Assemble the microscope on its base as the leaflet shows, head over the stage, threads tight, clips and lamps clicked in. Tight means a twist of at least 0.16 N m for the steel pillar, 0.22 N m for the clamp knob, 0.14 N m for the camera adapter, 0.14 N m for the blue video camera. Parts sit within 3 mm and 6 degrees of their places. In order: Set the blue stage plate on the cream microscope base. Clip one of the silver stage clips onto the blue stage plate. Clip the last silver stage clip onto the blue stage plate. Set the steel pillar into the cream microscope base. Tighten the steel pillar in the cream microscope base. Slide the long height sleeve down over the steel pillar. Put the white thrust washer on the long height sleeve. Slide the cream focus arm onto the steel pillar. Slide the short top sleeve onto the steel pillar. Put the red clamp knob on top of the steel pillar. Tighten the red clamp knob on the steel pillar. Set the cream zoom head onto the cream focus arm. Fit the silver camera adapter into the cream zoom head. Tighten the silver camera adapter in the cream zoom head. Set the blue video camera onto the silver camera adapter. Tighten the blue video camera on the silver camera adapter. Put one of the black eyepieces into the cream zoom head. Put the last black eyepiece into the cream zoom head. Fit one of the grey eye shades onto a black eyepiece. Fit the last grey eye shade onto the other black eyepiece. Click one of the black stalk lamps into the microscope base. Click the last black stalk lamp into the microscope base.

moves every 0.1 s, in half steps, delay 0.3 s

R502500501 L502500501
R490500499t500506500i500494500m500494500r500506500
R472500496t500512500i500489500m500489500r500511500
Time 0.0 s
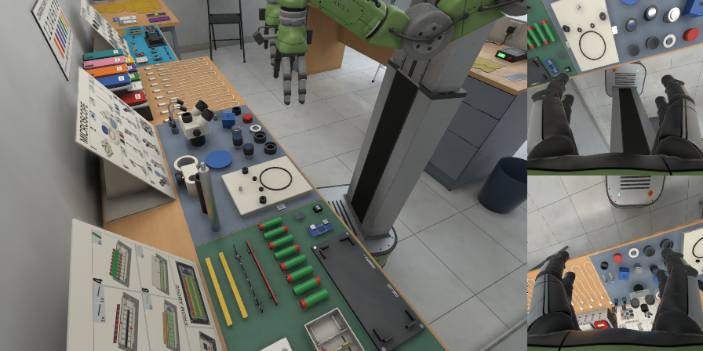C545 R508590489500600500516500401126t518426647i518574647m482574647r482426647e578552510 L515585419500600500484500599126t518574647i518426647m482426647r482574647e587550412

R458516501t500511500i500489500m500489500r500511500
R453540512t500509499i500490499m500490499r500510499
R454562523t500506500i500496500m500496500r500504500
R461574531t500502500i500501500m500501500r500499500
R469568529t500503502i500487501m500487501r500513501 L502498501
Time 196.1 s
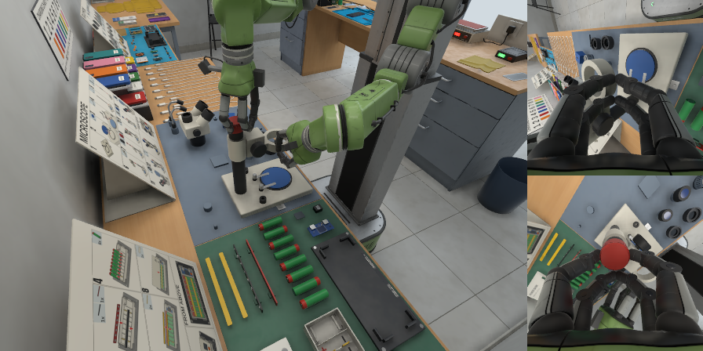C545 R487591381500600501543499590032t519476646i518524646m482506645r482497646e521536451 L514612385470571564530571436000t519506646i518493646m482493646r482506646e580568406

R485498498500610500500
R483498501499610502500
R485498505499610502500
R485498509499610502500
R485498512500610500500
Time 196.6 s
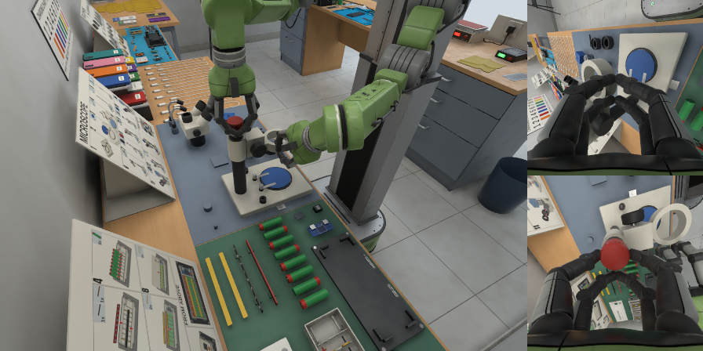C545 R483591379500600502599500511032t519476646i518524646m482506645r482497646e518533447 L514612384470571564530571436000t519506646i518493646m482494646r482506646e580568406

R487498513500610500500
R489498517500610500500
R493498519499610502500
R496498518499596502500i501461480
R499498516500574500500i501461480
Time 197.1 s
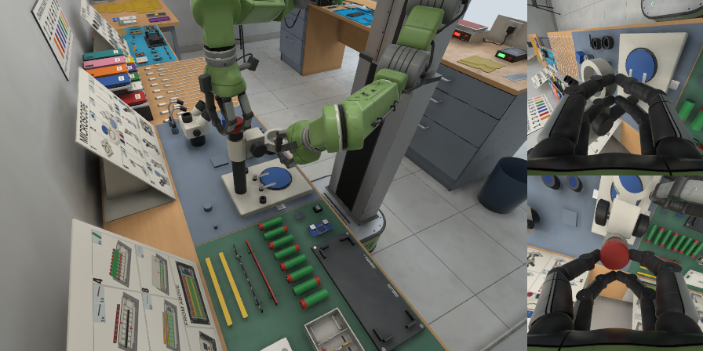C545 R479591381501600501563500422032t519476646i518524646m482506645r482497646e516534448 L514612385470571564530571436000t519506646i518493646m482494646r482506646e580568406

R502498513500560500500i501461480
R502498513500558500500i501461480
R503498511500542500500i501461480 Lm500503499
Ri501461480
Ri502461480
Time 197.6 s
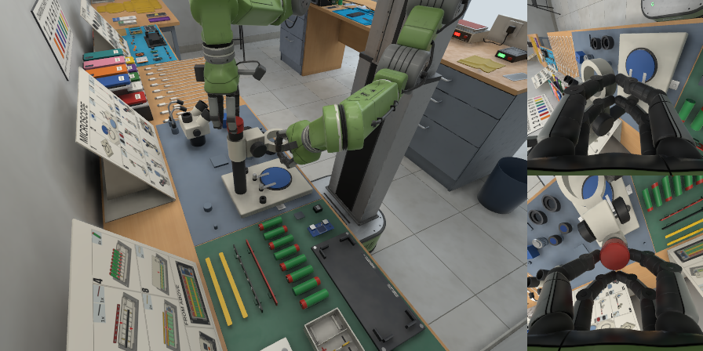C545 R478591384500600500494500400032t519476646i518524646m482506645r482497646e515538451 L514612384470571564530571436000t519506646i518494646m482494646r482507646e580568406

Ri502461480
R502498504500502500500i502461480
R501498506500514500500i502461480
R502498508500530500500i502461480 Li500503499
R504498509500540500500i502461480
R504498509500544500500i502461480
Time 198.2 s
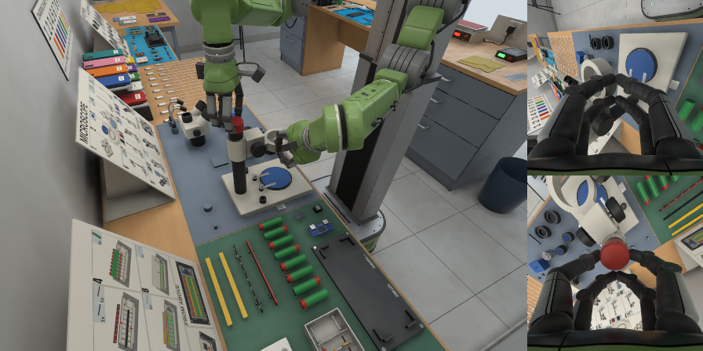C545 R478591384501600500480500402032t518476646i518524646m482506645r482497646e516539451 L514612384470571564530571436000t519507646i518494646m482494646r482507646e580568406

R505498508500532500500i502461480 Lt500498499
Ri502461480
R502498504500504500500i502461480
Ri502461480
Rt500524490i502464483m500467478r500533477
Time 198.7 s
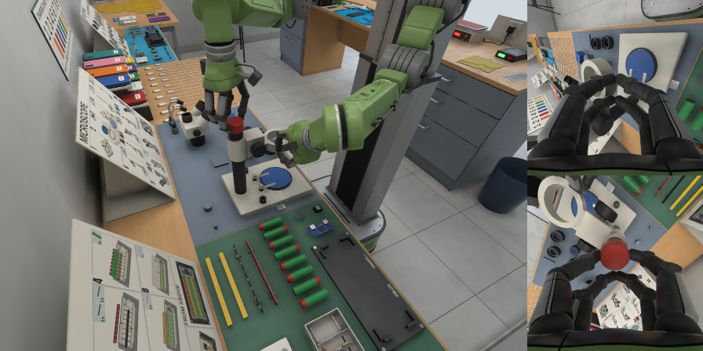C545 R479591386501600500452500412033t518476646i518524646m482506645r482497646e516541452 L514612384470571564530571436000t519507646i518494646m482494646r482507646e580568406

Rt500511496i501483494m500484492r500516491 Lm500502499
Rt501500500i500500501m500500501r500501500
Rt500499500i500501500m500501500r500499500
Rt500499500i500501500m500501500r500499500
Rt500499500i500501500m500501499r500499499
Rt500497500i500503500m500503499r500497499
Rt500489500i500510500m500515500r500486500
Ri500510500m500521501r500479501
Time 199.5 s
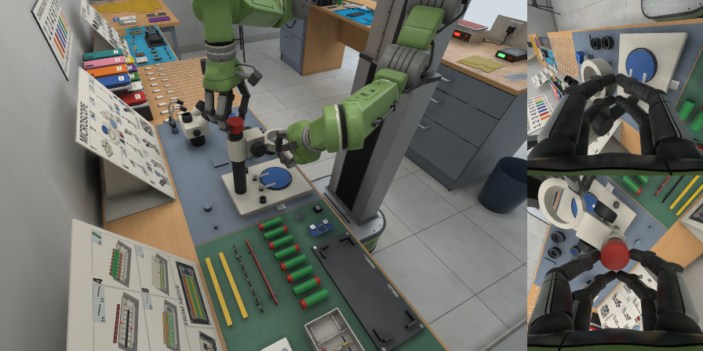C545 R479591386501600500451501413038t518473646i518527646m482509646r482494647e516541452 L514612385470571564530571436000t519507646i518494646m482494646r482507646e580568406

Rt500495500i500505500m500518501r500479501
Rt500501500i500499500r500486500
R500486504t500504501i500497500m500505500
R500472504t500504501i500496500m500502500
R501464503t500504500
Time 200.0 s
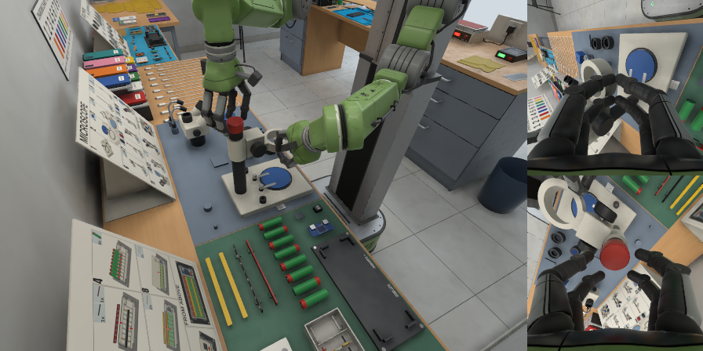C545 R479591386501600500451501413057t518463646i518536647m482528647r482473647e516541452 L514612385470571564530571436000t519507646i518494646m482493646r482507646e580568406

R502466504
R502476504
R502488504
hold
hold
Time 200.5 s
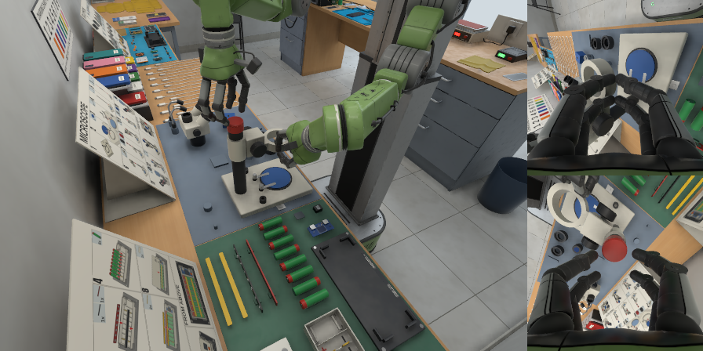C545 R479584386500600500451500413047t518469646i518532647m482531647r482469647e516539451 L514612385470571564530571436000t519507646i518494646m482493646r482507646e580568406

hold
R496490510500494500500t500496500i500504500m500504500r500496500 L502498501
R490482520500484500500t500490500i500509500m500510500r500490500 L504496498
R480478537497474501500t500485500i500514500m500515500r500485500 L505496496
R472478553500468500500t500483500i500517500m500517500r500483500 L506496494
R462486568500466500500t500483500i500518500m500518500r500482500 L504494493
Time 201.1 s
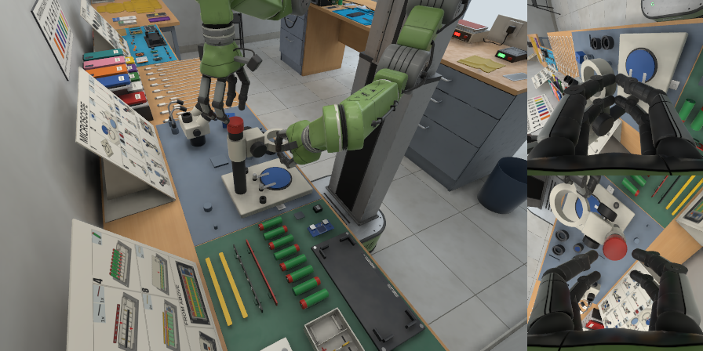C545 R478583386501600500453501412048t518468646i518532647m482532647r482468647e515538451 L514612384470571564530571436000t519507646i518494646m482493646r482507646e580568406

R456496579500464500500t500484500i500518500m500518500r500482500 L504492493
R450510584500464500500t501486500i500514500m500514500r500486500e484506552 L507494493e497500493
R447518589502464501500 L508494491t500499499i500502499r500497499
R447526589502466501500t500496500 L507494488t500512503i500489503m500488503r500512503
R448532588502468501500 L507494488t500536504i500462504m500461504r500539504
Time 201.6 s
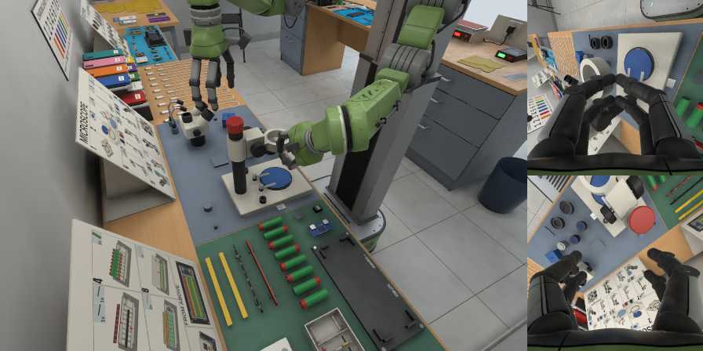C545 R470579400500600499479499402098t518443647i518557647m482557647r482443647e512542460 L515611382470571564530571436000t519507646i518494646m482493646r482506646e580567405

R447536585502470501500t500501500 L507494488t500549502i500446501m500445501r500555501
R447540582500472500500 L507494488t500540497i500456497m500455497r500545497
R446542579500472500500 L508494491t500523496m500476496r500525496
R447546578502470501500 L508494491r500509497
R447554573502470501500 L509496489i500497499m500498499r500502499
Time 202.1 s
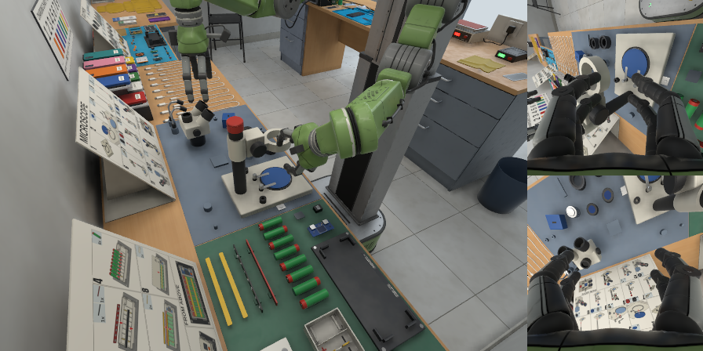C545 R456587422500600499510499401114t518434647i518565647m482565647r482435647e509546474 L517610379470571564530571436063t519540651i518462651m482460651r482539651e579566403

R450560565500472500500 L508498486t499500500
R462568550499474502500 L509498485
R476568532501480503500 L511498483t500499500
R488554516501488503500 L512498481500500500500m500501500r500499500
R499538506 L512498481i500501500
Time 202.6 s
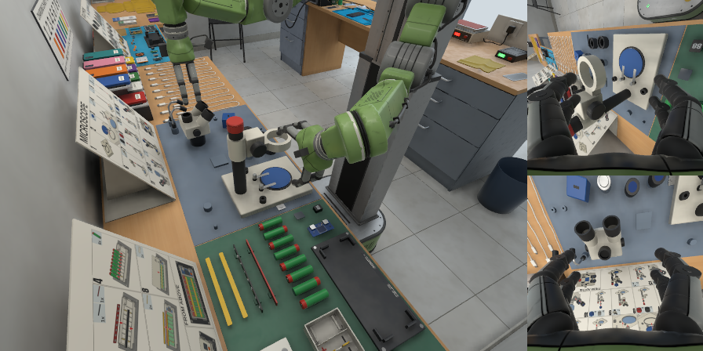C545 R441601441501600499537499407114t519435647i518565647m482565647r482435647e504551483 L519609375470571564530571436109t519563647i518437647m482437647r482563647e579565401

R502520501 L512498481
R503506499499500502500 L512498484
L511500486
L508500486
R501500503 L507498488
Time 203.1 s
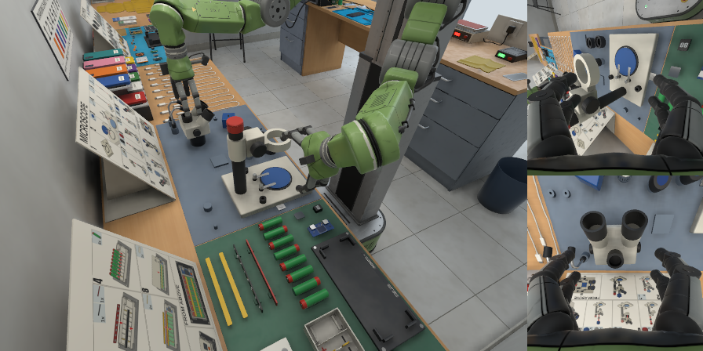C545 R437614446500600500546500411114t519435647i518565647m482565647r482435647e504554485 L521609370470571564530571436108t519562647i518438647m482438647r482562647e578562397

L509498489
L508500491
L508500491
L507498493
L505496492
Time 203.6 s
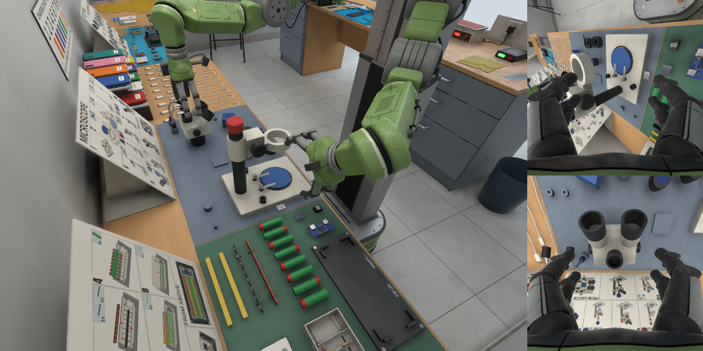C545 R437614446500600499546499411114t519435647i518565647m482565647r482435647e504554486 L523609366470571564530571436108t519562647i518438647m482438647r482562647e578561394

L504498493
L505498496
L504498498
L504498498
hold
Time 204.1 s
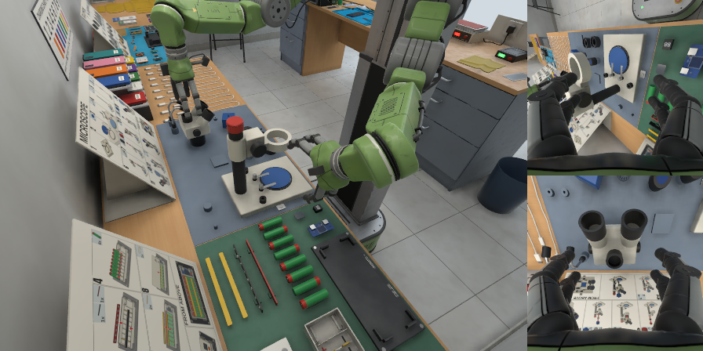C545 R437614446500600499546500411114t519435647i518565647m482565647r482435647e504554486 L524609363470571564530571436108t519562647i518438647m482438647r482562647e578560392

hold
hold
R502514504
R502530504500498500500
R502540504
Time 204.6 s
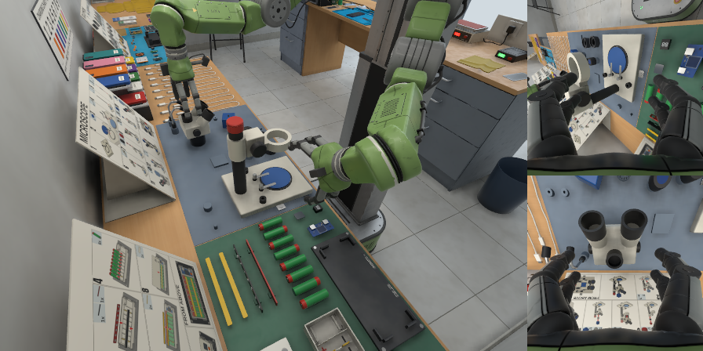C545 R437614445500600499546500411114t519435647i518565647m482565647r482435647e504554486 L525609362470571564530571436108t519562647i518438647m482438647r482562647e578559391

R502542504
R502544504
R501542503
R501536503
R503528502
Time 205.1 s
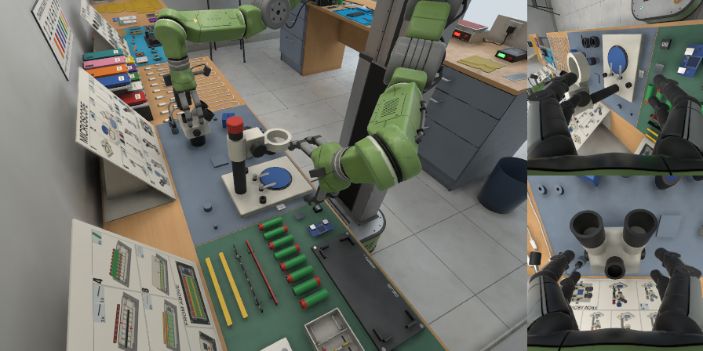C545 R438623446500600500547500412114t519435647i518565647m482565647r482435647e504556486 L525609362470571564530571436108t519562647i518438647m482438647r482562647e578559392

R501514503
hold
hold
R503498502t500503500i500499500m500499500r500502500
Rt500505500i500496500m500497500r500504500
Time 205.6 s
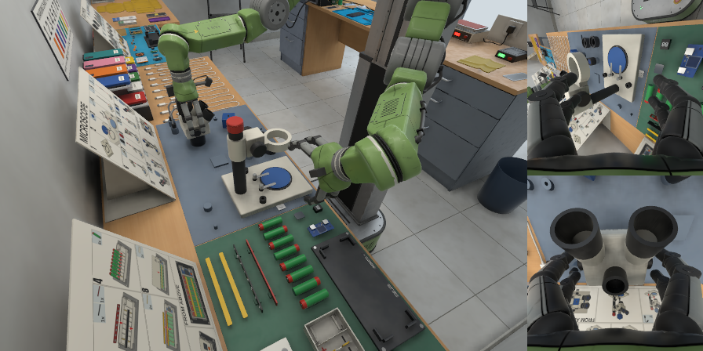C545 R437631446500600500547500412114t519435647i518565647m482565647r482435647e503556485 L525609362470571564530571436108t519562647i518438647m482438647r482562647e578559392

hold
Rt500503500i500496500m500497500r500504500
Rt500502500i500496500m500497500r500504500
Rt500502500m500497500
Rt500502500i500496500m500497500r500504500
Rt500502500i500496500m500497500r500504500
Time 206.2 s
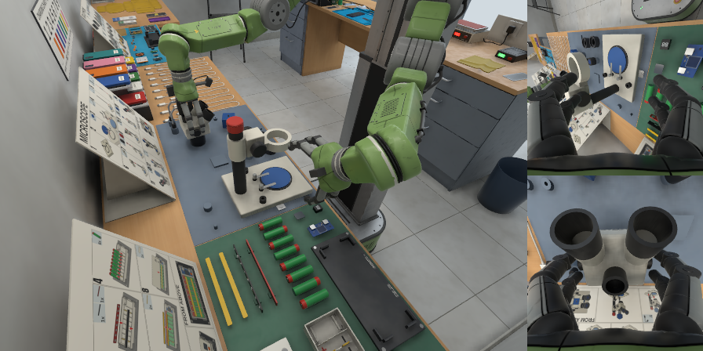C545 R438630446500600500547500412103t519441647i518560647m482561647r482440647e504556485 L525609362470571564530571436108t519562647i518438647m482438647r482562647e578559392

Rt500503500m500497500r500504500
Rt500503500i500496500m500497500r500504500
Rt500501500i500501500m500497500r500504500
Rt500498500m500496500r500499500
hold
Rm500496500
Rt500513500i500483500m500484500r500517500
Rt500526499i500465498m500467497r500536497
Rt500535496i500452492m500453491r500549490
Ri500454492m500452490
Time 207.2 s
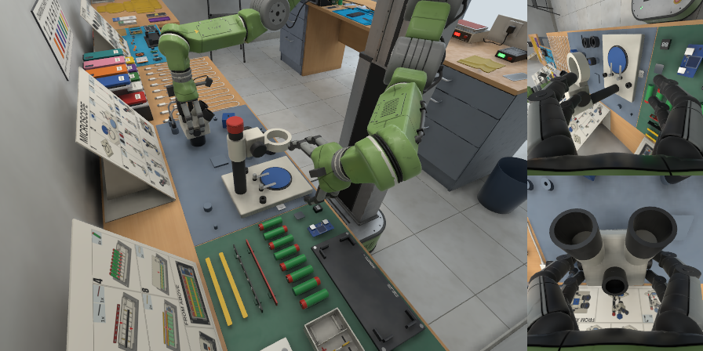C545 R438631446500600500547500412097t519443647i518556647m482553647r482445647e504556485 L525609362470571564530571436108t519562647i518438647m482438647r482562647e578559392

hold
Rr500547491
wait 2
R503480502 L512498484
R503462502e498500499 L523498463e496474465
R505438496e497500498 L529496445e496464450
R514414490e498498496 L534498441e496466446
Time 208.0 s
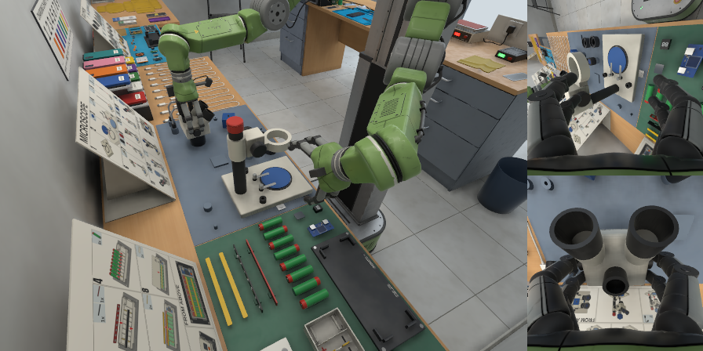C545 R438631446500600500547500412089t518447646i518552647m482552647r482449647e504556485 L525609362470571564530571436108t519562647i518438647m482438647r482562647e578559392

R534406479 L530498448
R553408467 L523496463
R570418463501502498500 L513496482
R576422460
R580430458
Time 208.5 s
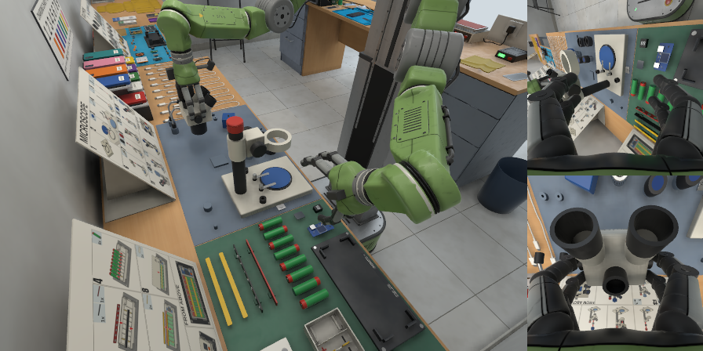C545 R443614443500600499547500412089t518447647i518552647m482552647r482449647e507558486 L531609348470570564530571437108t519562647i518438647m482438647r482562647e577552380

R582434455
R585438454
R586442452500502500500
R587444451
R587444451
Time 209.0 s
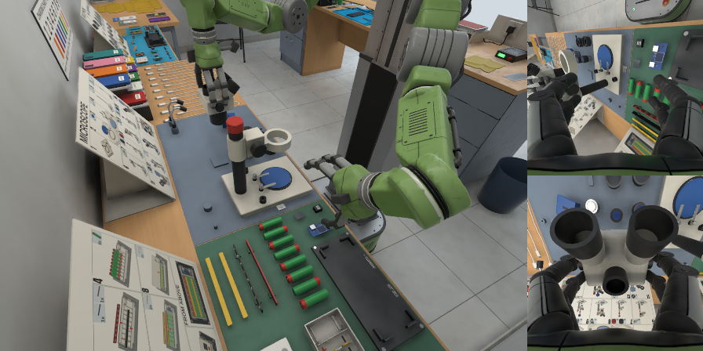C545 R464598432500600500546500411089t518447646i518552647m482552647r482449647e517558483 L532609346470571564530571436108t519562647i518438647m482438647r482562647e577551378

R585444449
R584446448
R582448443498502499500
R581450437 L502498504
R574456430
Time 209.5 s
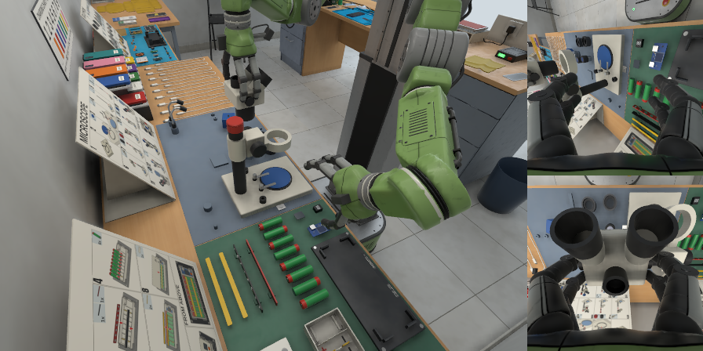C545 R486586419499600500545501411089t518447646i518552647m482552647r482449647e526552479 L532609346470571564530571436108t519562647i518438647m482438647r482562647e577551378

R563466429499502497500
R543488438
R525510452
R510522476
R503522495
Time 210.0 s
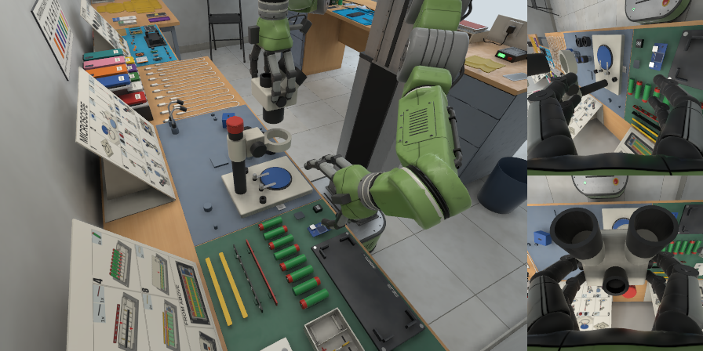C545 R505577401500600501543501410089t518447646i518552647m482552647r482449647e532542469 L533609346470571564530571436108t519562647i518438647m482438647r482562647e577551378

R500514504
hold
R501494503
hold
hold
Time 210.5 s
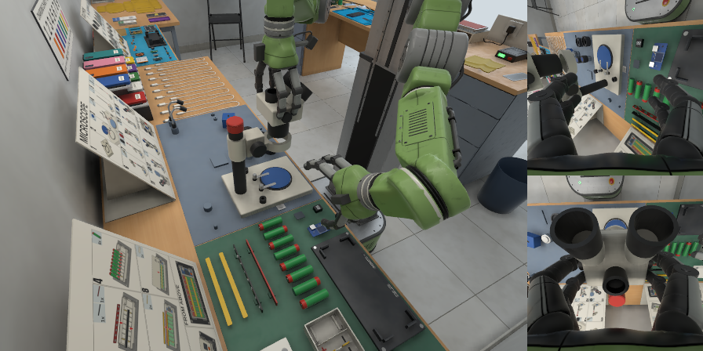C545 R507583396500600500543500410089t518447646i518552647m482552647r482449647e532546464 L532610346470571564530571436108t519562647i518438647m482438647r482562647e577551378

hold
hold
hold
hold
R502492504
R502496504
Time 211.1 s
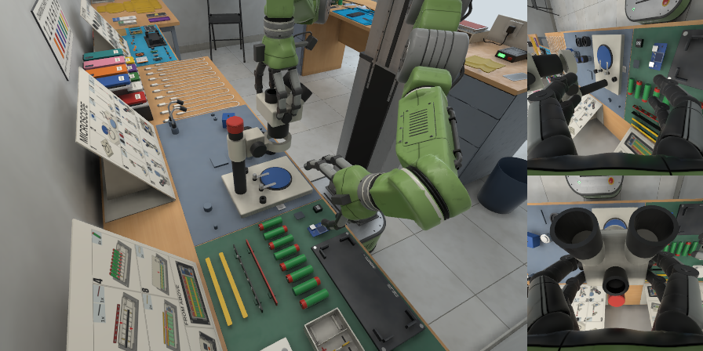C545 R507584395500600500543500410089t518447646i518552647m482552647r482449647e532547464 L532610346470571564530571436108t519562647i518438647m482438647r482562647e577551378

R501504503498502499500
R500508504
R500508504e497502498
R502506504e498498499
R502504504e498498499
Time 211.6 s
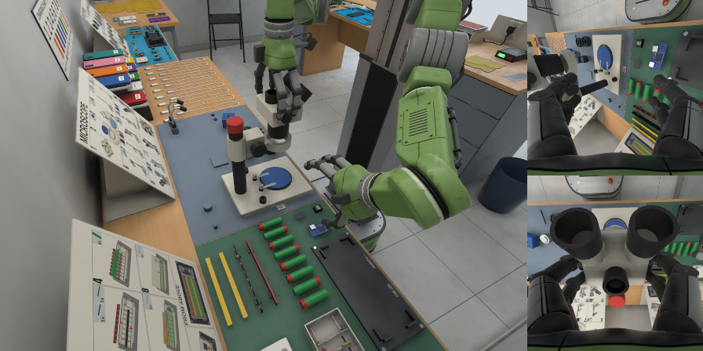C545 R507584395500600500543499410089t518447646i518552647m482552647r482449647e532548464 L533609346470571564530571436108t519562647i518438647m482438647r482562647e577551378

R502500504e499498497
Re498498496
hold
R501492503
hold
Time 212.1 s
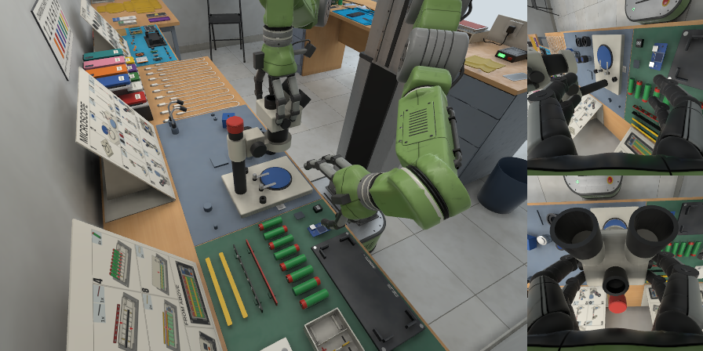C545 R507588396500600499543499409089t518447646i518552647m482552647r482449647e532549465 L532609346470571564530571436108t519562647i518438647m482438647r482562647e577551378

R502500504
R502514504
R502528504
R502536504
R502534504
R502526504
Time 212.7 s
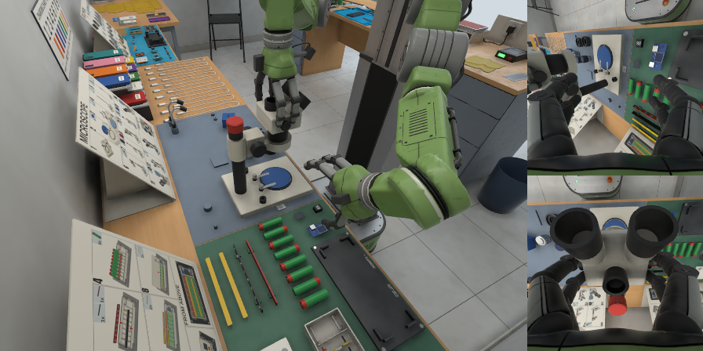C545 R507590395500600499542499409089t518447646i518552647m482552647r482449647e533550465 L532609346470571564530571436108t519562647i518438647m482438647r482562647e577551378

R502516504
R502508504
R502502504
hold
hold
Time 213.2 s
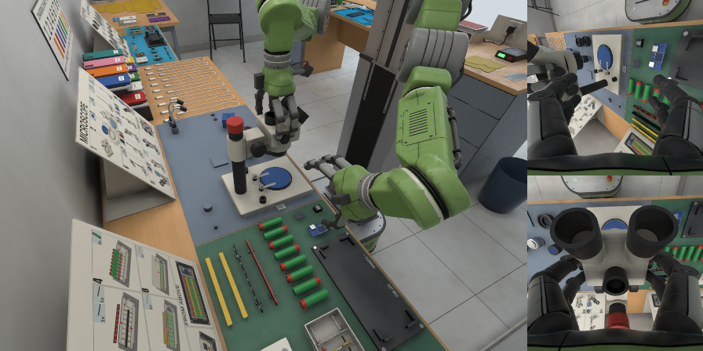C545 R507599395500600499542499409089t518447646i518552647m482552647r482449647e533555467 L532610346470571564530571436108t519562647i518438647m482438647r482562647e577551378

hold
R502500504t500516500i499476499m499475499r499524499
Rt500499500i500500501m500500501r500500501
Ri500501500m500501500r500499500
Rt500499500i500501500m500501500r500499500
Rt500499500i500501500m500501500r500499500
Rt500498500i500502500m500502500r500498500
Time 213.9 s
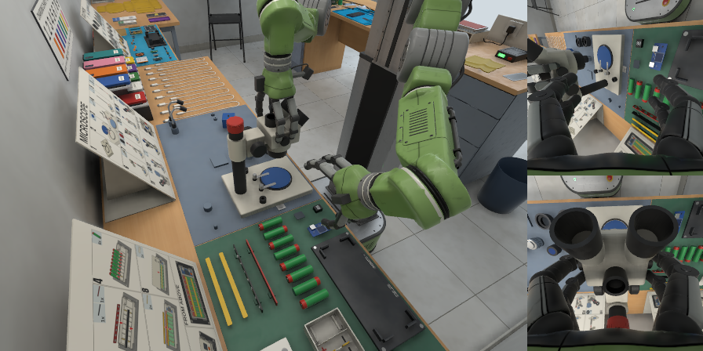C545 R507600395500600499542499409091t518446646i518553647m482553647r482448647e533555467 L533609346470571564530571436108t519562647i518438647m482438647r482562647e577551378

Rt500492500i500509500m500508500r500492500
Rt500491500i500512499m500510500r500490500
Rt500494500i500507499m500507500r500493500
Ri500501499
hold
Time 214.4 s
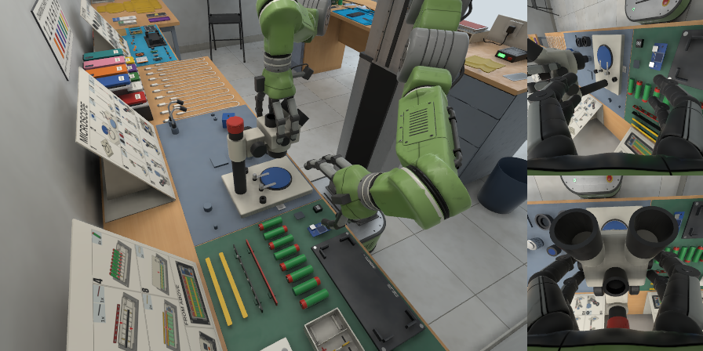C545 R507600396501600499543499409106t518439647i518561647m482559647r482441647e533556467 L533609346470571564530571436108t519562647i518438647m482438647r482562647e577551378

Rt500501500i500499500
R501486503
R501466503
R501448503
R501440503
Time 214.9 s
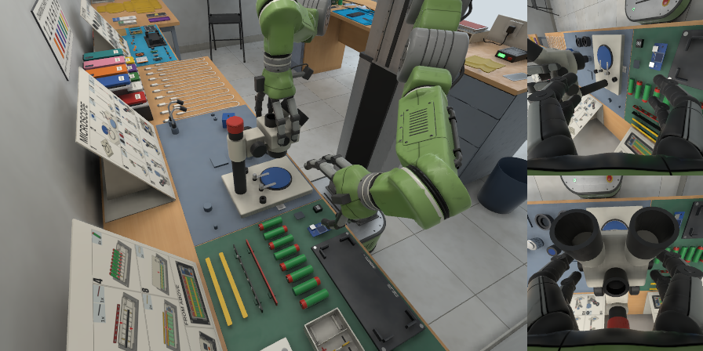C545 R507600396501600499543499409112t518436646i518564646m482564647r482436647e533556467 L533609346470571564530571436108t519562647i518438647m482438647r482562647e577551378

R500438504502496501500t500506500i500494500m500496499r500504499
R497438508502490501500t500511500i500488500m500490499r500510499
R492446521500482500500t500511500i500488500m500489500r500511500
R482456536500472500500t500508500i500488500m500488500r500512500
R475472552500464500500i500488500m500487500r500513500
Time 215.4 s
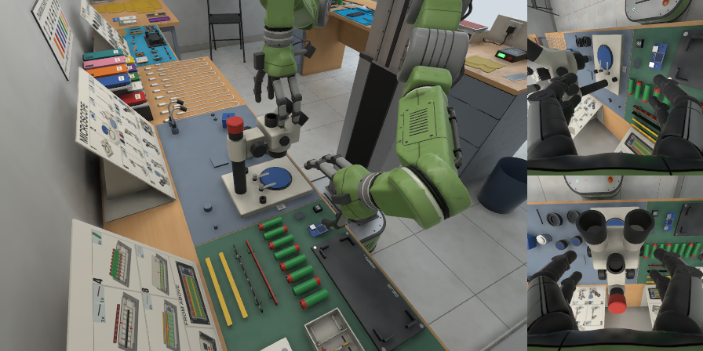C545 R507586396500600499544500410105t518440646i518561647m482561647r482439647e532550465 L533609346470571564530571436108t519562647i518438647m482438647r482562647e577551378

R469486561500462500500t500504500i500488500m500488500r500512500
R468498567503462499500t500506500i500488500m500488500r500512500
R464506569503462499500t500508500i500488500m500488500r500512500
R463514571502460501500t500509500i500495500m500495500r500505500
R463522571502460501500t500508500i500495500m500495500r500505500
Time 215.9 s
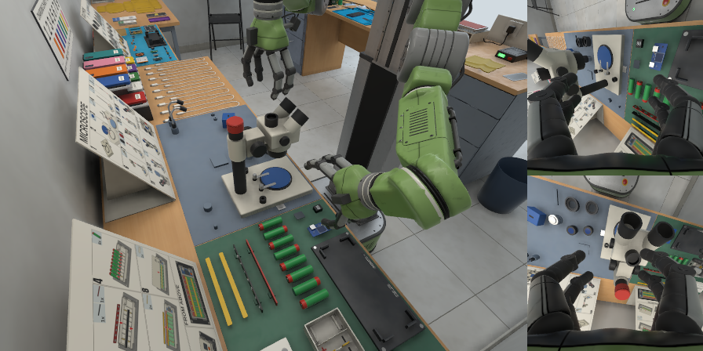C545 R501578407500600498568499426074t518451647i518542646m482543647r482458646e532543472 L533609346470571564530571436108t519562647i518438647m482438647r482562647e577551378

R463530571502462501500t500511500m500496500r500503500
R462536573500462500500t500506499i500488498m500488498r500512498
R462544573500462500500t500501500i500499500m500498500r500502500
R463552571502462501500t500502500i500498500m500498500r500502500
R464562569502464501500i500504501m500504501r500496501
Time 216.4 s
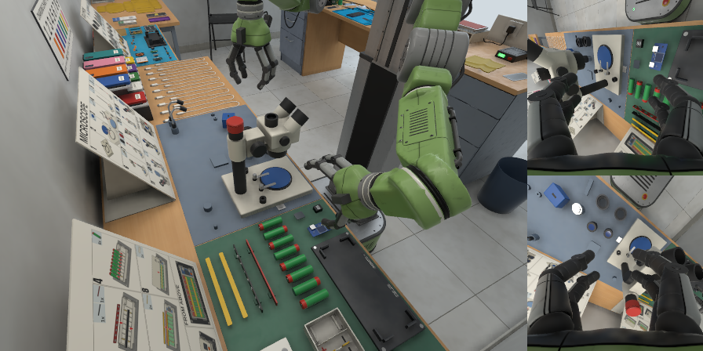C545 R491584425501600499589499455050t518466647i518532646m482532647r482468647e532545485 L533609346470571564530571436108t519562647i518438647m482438647r482562647e577551378

R465570568501464503500
R469582565499464502500
R471588558499466502500
R476594546501470503500i500501500
R482600536501474503500
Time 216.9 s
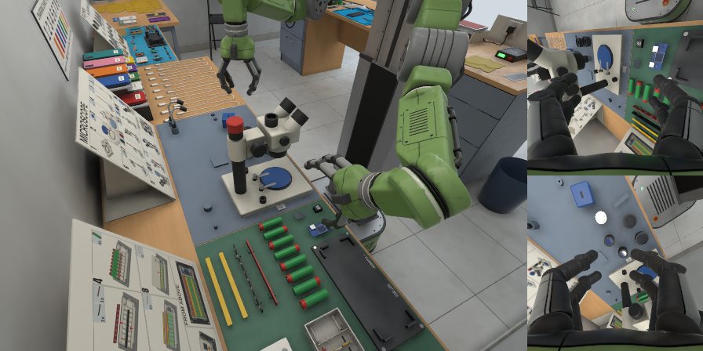C545 R481600443500600499599499489046t518469646i518530647m482531647r482470647e534553496 L533609346470571564530571436108t519562647i518438647m482438647r482562647e577551378

R488602528500478500500
R491596518499482502500
R496578510499488502500
R501556503
R502532501
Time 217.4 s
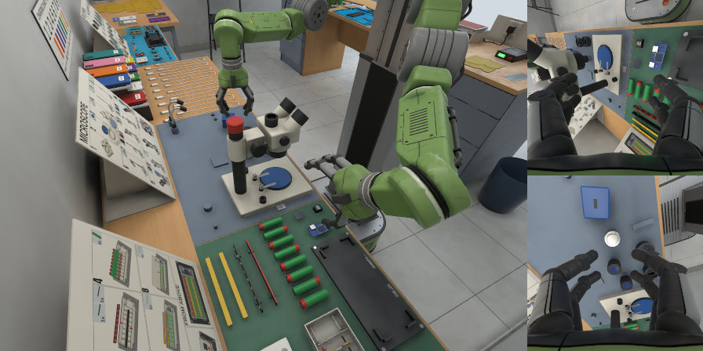C545 R475626453501600500599499514046t518469646i518531647m482531647r482469647e535562501 L533609346470571564530571436108t519562647i518438647m482438647r482562647e577551378

R502514501
R501504503499500502500
hold
hold
hold
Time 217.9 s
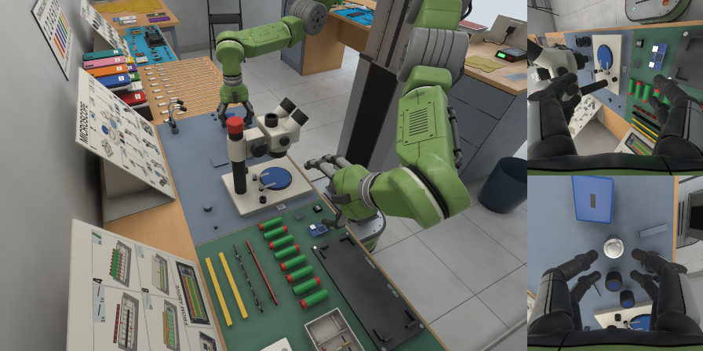C545 R475637453501600500598499518046t518469646i518531647m482531647r482469647e535565501 L533609346470571564530571436108t519562647i518438647m482438647r482562647e577551378

hold
hold
R502500501
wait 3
R502492504500490500500
R504486505500480500500
R504484505500472500500
R502484504500470500500
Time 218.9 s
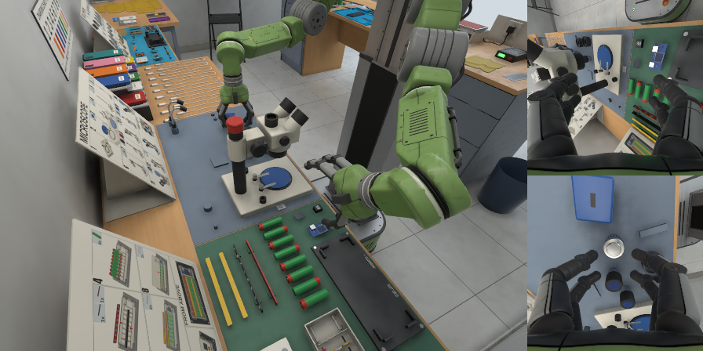C545 R475637453500600500598500518046t518469646i518531647m482531647r482469647e535565501 L533609346470571564530571436108t519562647i518438647m482438647r482562647e577551378

R502490504500474500500
R503500502500482500500
R503510502500490500500
R501516503
R501514503
